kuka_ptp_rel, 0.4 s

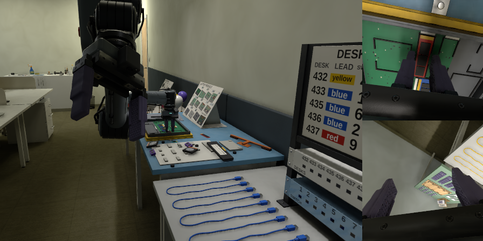R joints -6 6 94 134 4 -98 -44, -14 -706 389, -10 -67 -74, 75 43 -49, 94. L joints -6 -1 13 97 60 -91 17, 335 383 40, 0 -1 -100, -100 0 0, 27. Torso joints 625. Base. Camera -19 -1100 490, 27 93 -25, 96 -27 1

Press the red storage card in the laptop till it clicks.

L: GRIP(7.1)
